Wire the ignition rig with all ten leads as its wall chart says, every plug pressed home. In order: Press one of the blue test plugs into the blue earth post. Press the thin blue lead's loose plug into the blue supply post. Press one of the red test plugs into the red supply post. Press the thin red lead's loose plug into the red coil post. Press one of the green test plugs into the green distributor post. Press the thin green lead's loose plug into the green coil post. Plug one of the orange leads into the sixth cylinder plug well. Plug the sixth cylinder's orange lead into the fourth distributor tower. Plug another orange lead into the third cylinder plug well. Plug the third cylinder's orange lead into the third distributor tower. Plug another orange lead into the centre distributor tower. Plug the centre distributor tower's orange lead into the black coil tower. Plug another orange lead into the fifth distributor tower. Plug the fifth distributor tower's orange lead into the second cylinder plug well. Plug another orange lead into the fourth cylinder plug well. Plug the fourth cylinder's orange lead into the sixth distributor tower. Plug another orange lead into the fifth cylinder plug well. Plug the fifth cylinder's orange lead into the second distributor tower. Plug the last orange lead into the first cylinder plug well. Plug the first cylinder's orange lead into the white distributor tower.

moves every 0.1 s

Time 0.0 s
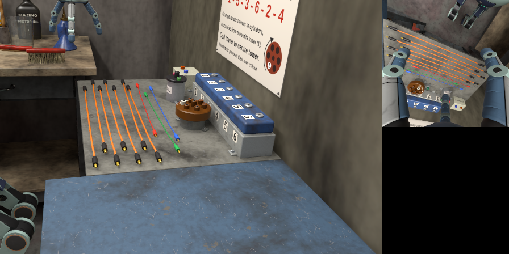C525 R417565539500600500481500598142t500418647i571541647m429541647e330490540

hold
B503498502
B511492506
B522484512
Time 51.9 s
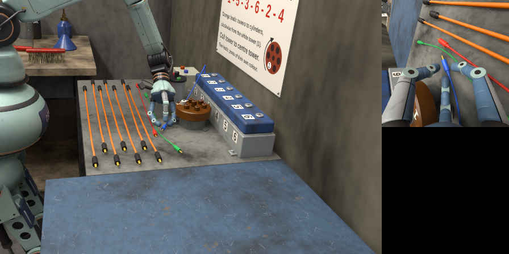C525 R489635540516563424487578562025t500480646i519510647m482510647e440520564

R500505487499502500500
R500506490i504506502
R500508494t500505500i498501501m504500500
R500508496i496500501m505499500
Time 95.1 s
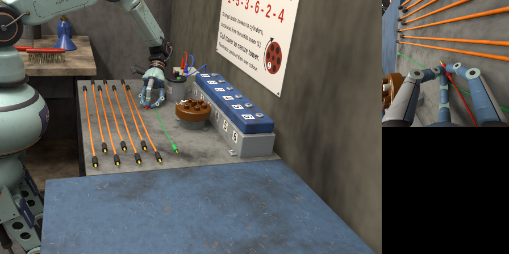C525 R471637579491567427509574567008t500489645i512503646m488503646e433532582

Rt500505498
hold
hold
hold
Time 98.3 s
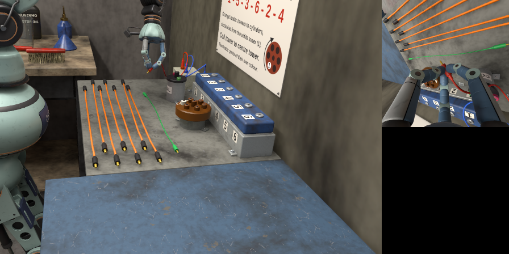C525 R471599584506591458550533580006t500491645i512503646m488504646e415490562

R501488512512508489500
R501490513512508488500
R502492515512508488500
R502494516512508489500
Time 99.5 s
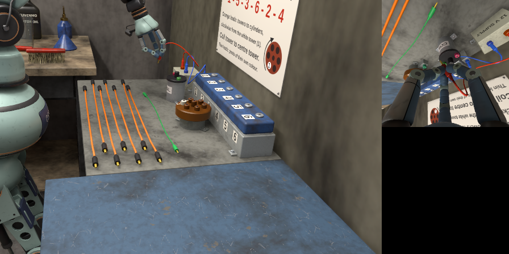C525 R476594607549587498574460554006t500491645i512503646m488504646e403481559

R516510515513508488500
R523514512513508488500
R525514508510506490500
R522512505508505492500
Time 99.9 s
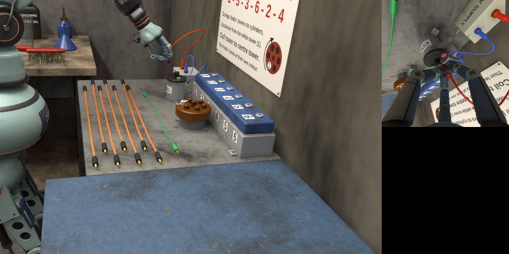C525 R485599613563577506571440537006t500491645i512503646m488504646e407486564

R516508503506503495500
R510505502503502497500
R505502500501501498500
R502500500
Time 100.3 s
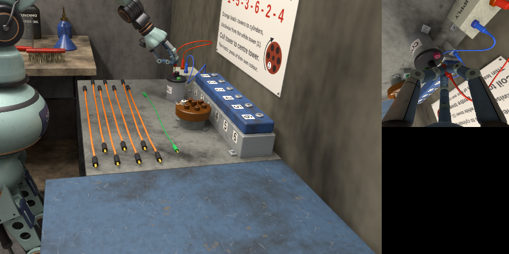C525 R490602614567574507569434531006t500491645i512503646m488504646e410489566

hold
hold
hold
hold
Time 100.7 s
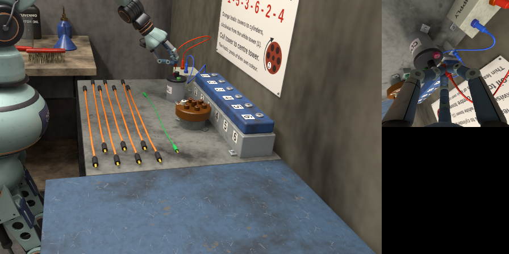C525 R490602614567573508568434531006t500491645i512503646m488504646e410489566

hold
hold
Rm509497496
R500502500
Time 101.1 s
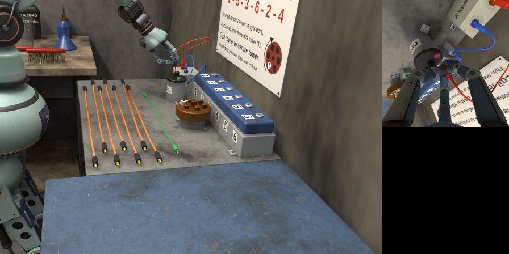C525 R490602614567573508568434531006t500491645i512503646m488504646e410489566

R499505500
R499506500501500500500
R498506500
R499506500
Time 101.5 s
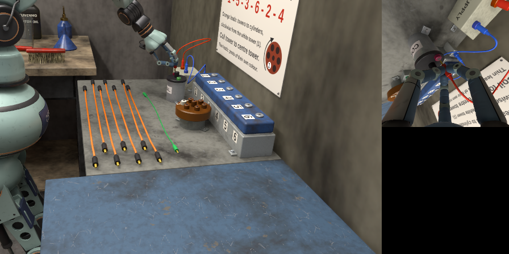C525 R490604614567573508568434531006t500491645i512503646m488504646e411490566

R501505500
R502504499
R500502500
R499501500
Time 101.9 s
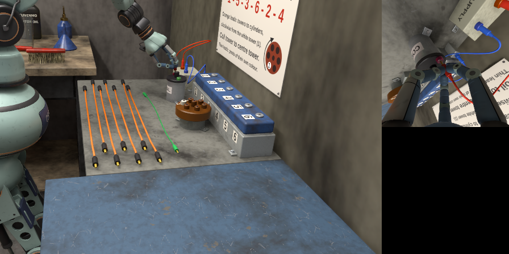C525 R490606614567573508568434531006t500491645i512503646m488504646e412491567

hold
hold
hold
R501505500t500504498i489497495m511496495
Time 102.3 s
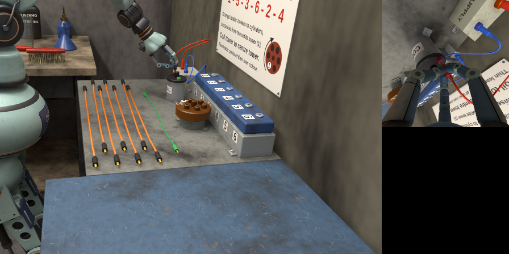C525 R490606613567573508568434531006t500492645i512503646m488504646e412491567

R501510500t500506497i486495493m513495493
Ri486495492m514494492
R500506500i486494492
hold
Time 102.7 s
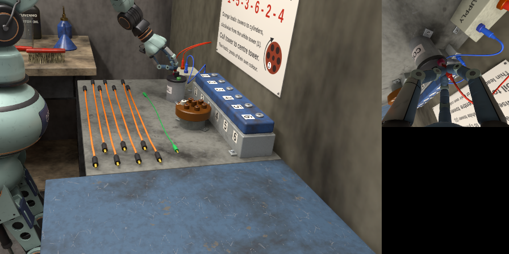C525 R490608613568573508568433531004t500493644i511504646m489504646e413492568

hold
hold
hold
hold
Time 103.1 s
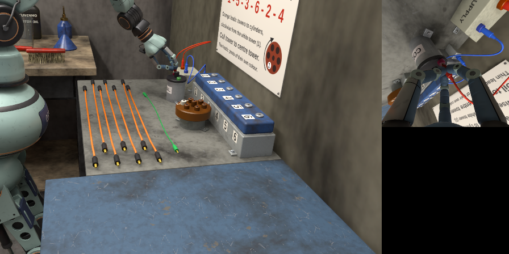C525 R490608613568573508568433531004t500493644i511504646m489504645e413492568

Ri486493492m514494492
R501503500499500502500t500503498i489495494m511495494
R502502499498500508500t500501499i496498498m504498498
R502500499498501514500t500499500i501501500m499501500
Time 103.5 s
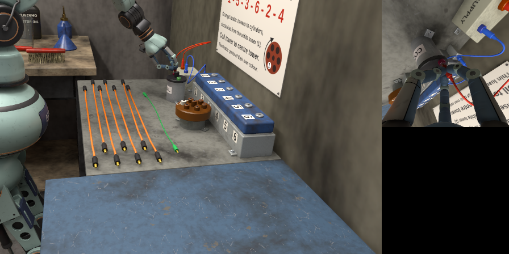C525 R490608613566575508570435531005t500494644i511504646m488504645e413492567

R503497500498501516500t500497500i503501500m498502500
R504493501498500517500t500494501i504502500m496502500
R504490502498499517500t500491501i505504500m495505500
R504488503498499518500t500492502m496505501
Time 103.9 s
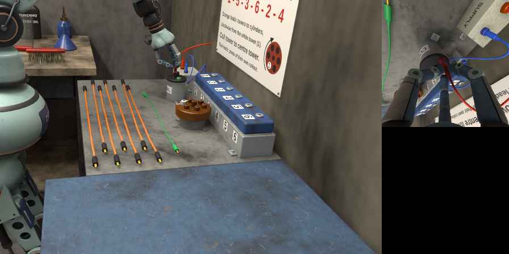C525 R491606613547588505583454532013t500489644i515506646m485506646e415492564

R502491503498499516500t500494502i502503501m499503501
R500496502500500509500m500501501
R500499501500500503500t500498500
Rt500498500i499500500
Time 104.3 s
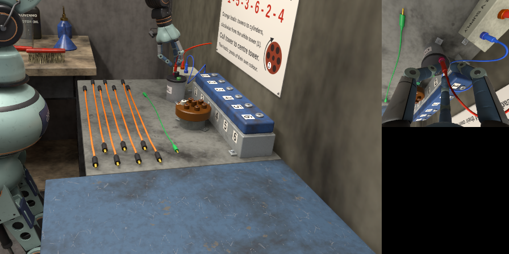C525 R492603614530595504589470533023t500482646i518510647m483510647e418494564

Rt500504500i495498500m505498500
Rt500504501
Ri495497500m505497500
Rt500505500i495497500m505497500
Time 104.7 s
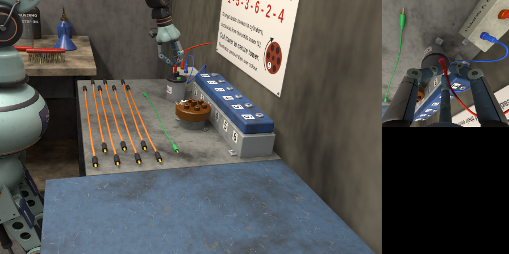C525 R492603614530595503589470534015t500485647i513508647m487508647e418494564

Rt500506500i495497500m505497500
Rt500506500i495497500m505497500
Rt500505500i495497500m500500499
Rt500502499i497498498m503498498
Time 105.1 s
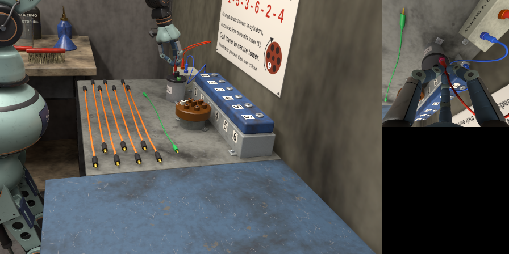C525 R491603614530595504589470533006t500490647i509505648m490506648e418494564

Rt500505497i492495495m509495495
Rt500508495i490494493m513492493
Ri489494494
Rt500508496
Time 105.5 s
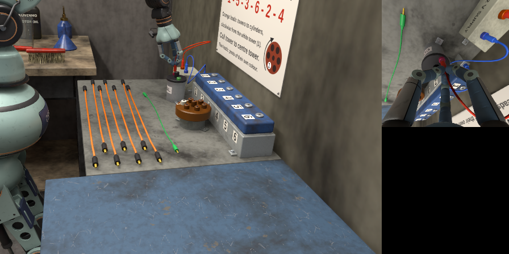C525 R491603614530595503589470533003t500491646i508504647m491505647e418494564

Rm511494494
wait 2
R499503499
R498506499
R498508500t500508496i489494493m512493494
R499511500t500509495i487493492m513492492
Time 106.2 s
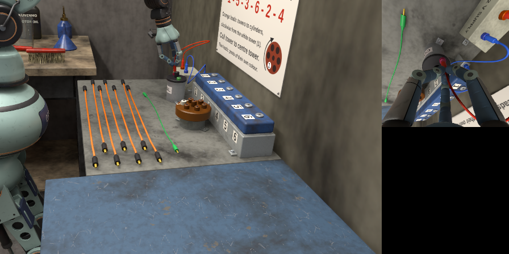C525 R491603614531595504589470533002t500492646i508504647m491505647e418494564

R500513500t500510495i486492492m514492492
R501515500i486492491m515491491
hold
hold
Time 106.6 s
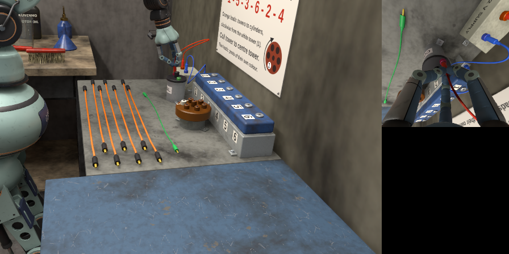C525 R491605614531595504589469533002t500494645i508506646m491506647e418494564

hold
hold
hold
hold
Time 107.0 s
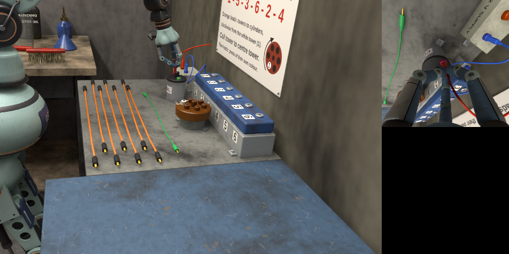C525 R491605614531595504589469533002t500495645i508506646m491507647e418494564

hold
hold
hold
R500505500
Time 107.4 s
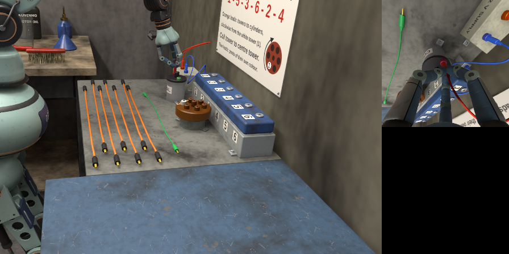C525 R491605614531595504589469533002t500495645i508506646m491507647e418494564

R499502500t500503498i491493494m511492494
R499502500t500492501i502500499m499499498
Rt500485501i510505500m492504499
Rt500485502i511505501m490505500
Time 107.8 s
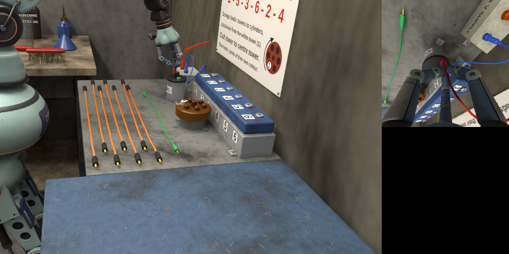C525 R491605614531595504589470534010t500488645i510507646m489507646e418494564

Rt500490501i510505501m490505501
Ri504502501m495502501
Rm499500500
Rt500501500
R500500500t500501500
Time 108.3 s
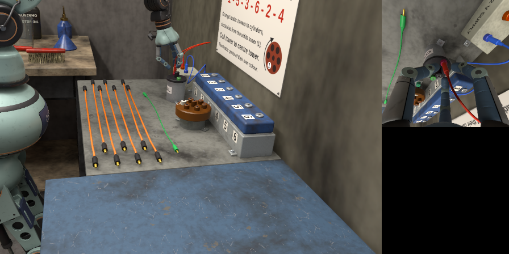C525 R491605614530595503589470534028t500478646i519511647m481511647e418494564

hold
hold
R495497499499499500500t500502499i496498498m503499499
R488493497498498501500t500505498i492495496m507496497
R480488494496496502500t500501500i497498499m502499499
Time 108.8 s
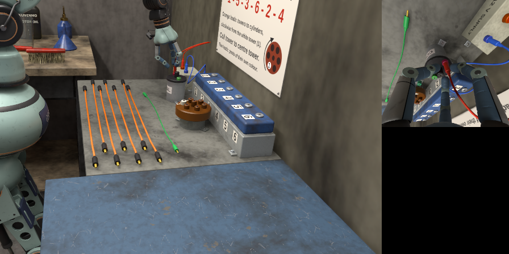C525 R488604613530595503589471535022t500481646i516509645m483510646e417493564

R475486489494494503500t500504499i494497498m505497498
R478488480492491505500t500507497i491495496m509495496
R484492472489489506500t500501500i500500501m500500501
R494497467488488506500t500502499i497499499m503498499
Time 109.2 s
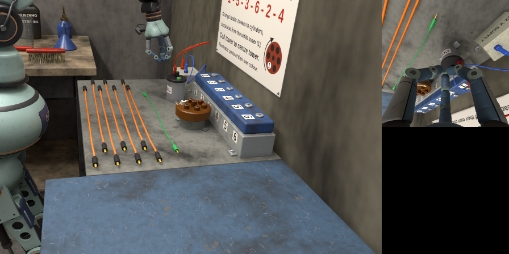C525 R479599605524597495585481549008t500486644i509505643m490506643e411487560

R502502465488488506500t500495503i507504504m494504504
R507505464488488507500
R509505463488488507500
R509504462488489506500
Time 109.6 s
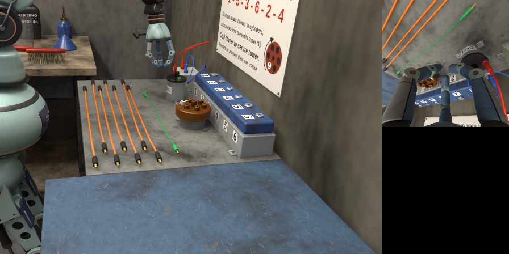C525 R481600589517597482575500566020t500482647i515509646m485509647e415487557

R509503463489489505500m499500500
R509503463489488506500
R509503462488488506500
R509502462488488505500
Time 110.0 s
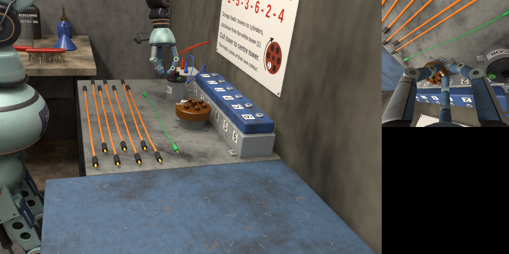C525 R484601572512594468561518577021t500481647i515509647m484509647e418488554

R508502463488488505500
R508502463488488506500
R508502463488488506500
R508503463488488505500
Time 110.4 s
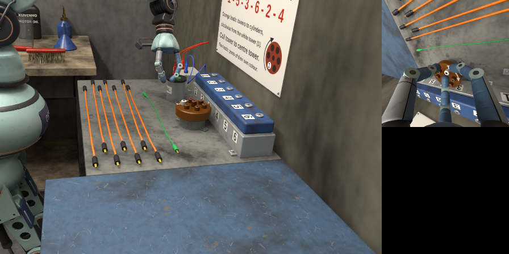C525 R488602555511588455543537582021t500481647i515509647m484509647e422490551

R508504463488489505500
R508504463488489506500
R509505463488488506500
R508507464488488505500
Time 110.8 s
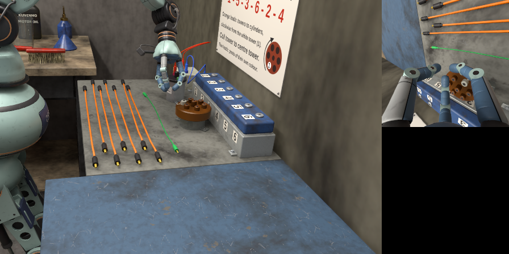C525 R491603538513581442525554581021t500481647i515509647m484509647e426492548

R508509464488488505500
R508511465488488506500
R508513465488488506500
R507518466489488505500
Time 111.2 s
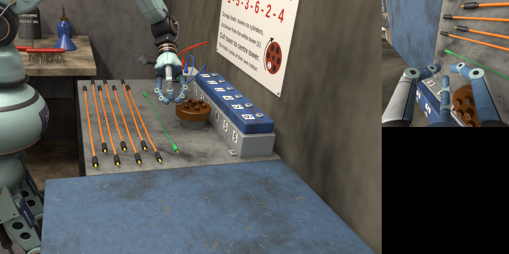C525 R495608522517571432505569573021t500481647i515509647m484509647e431496545

R507522468489488505500
R506530471489489505500
R506536476490490505500
R505535483492492503500
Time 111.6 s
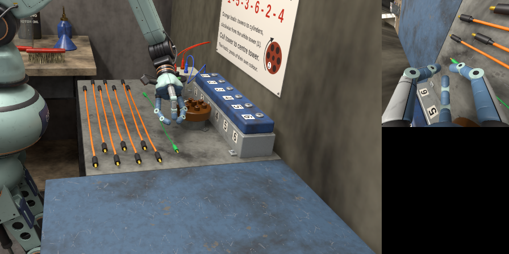C525 R497620508524562425487579560021t500481647i515509647m484509647e440506543

R504531489494493502500
R502522494497496501500
R500513498499498501500
R500506499499499500500
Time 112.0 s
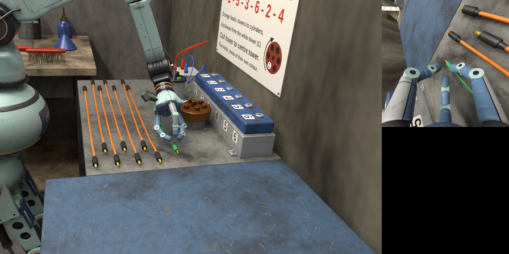C525 R499630505527558423481582555021t500481647i515509647m484509647e445515543

hold
hold
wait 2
R501502497
R502505494
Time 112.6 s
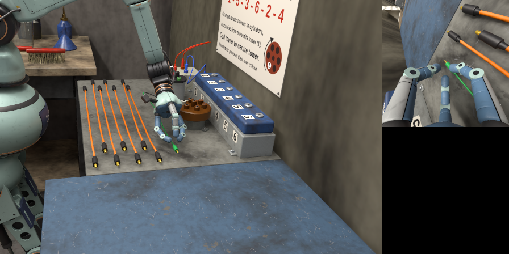C525 R499631504528557423481582554021t500481647i515509647m484509647e446516543

R502509493
R501512495
R501511498
R501509499500499501500
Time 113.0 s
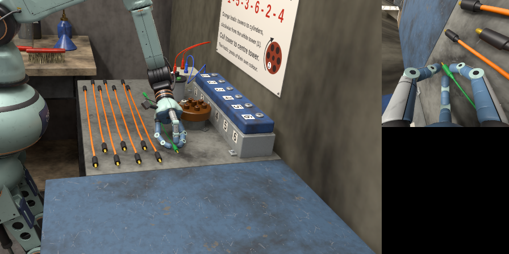C525 R499636502528557423481582554020t500481647i515508647m484509646e448519542

R500505500i501501500
Rm500503501
R500503499t500505500i496501501m504501501
hold
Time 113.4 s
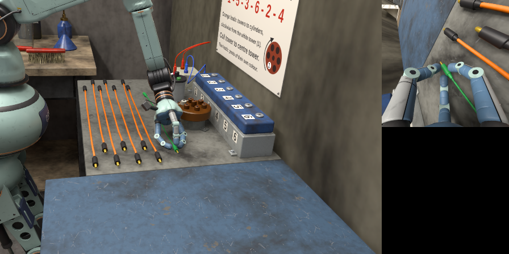C525 R499636502528557423480582554018t500482647i515505646m485505646e448520542

Rt500505500i496501501m504501501
Rt500502499i497502499m503502499
Rt500504497i494500497m507500497
Rt500506497i491498496m509498496
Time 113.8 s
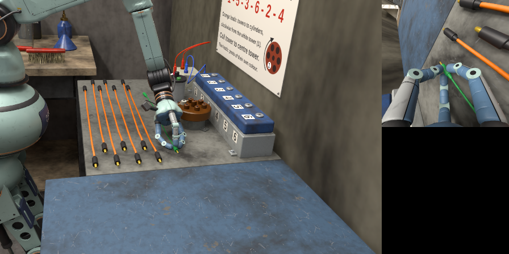C525 R499637502528557423480582554010t500488646i512503645m487504645e448520542

hold
hold
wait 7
R500500500m508500496
R500498500
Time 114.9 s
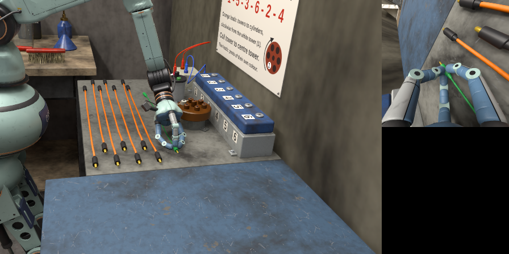C525 R499637502528557423480582554006t500491644i511503645m488503645e448520542

R500494500
R500484500i491499496m508499497
R500478500
R500484499
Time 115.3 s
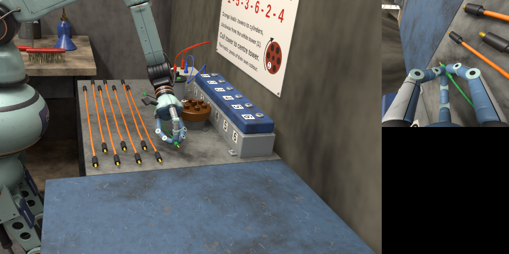C525 R499632502528558423480582554006t500492644i511503645m488504645e446515541

hold
R500500500
hold
hold
hold
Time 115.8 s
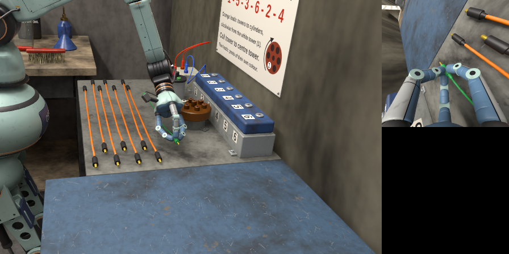C525 R499630502528558423480582554006t500492644i511503645m488504645e445514541

R500493500501501499500
R500485500502503498500
R499476498503505496500i491499496m508498496
R497468496504507494500
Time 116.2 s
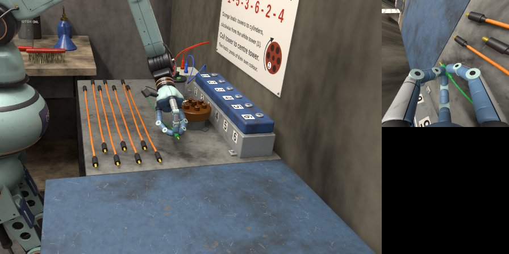C525 R499625502527558423483581556006t500492644i511503645m488504645e442509540

R494464493506509492500
R490465490507511491500
R487472486508512491500
R484482483508513490500
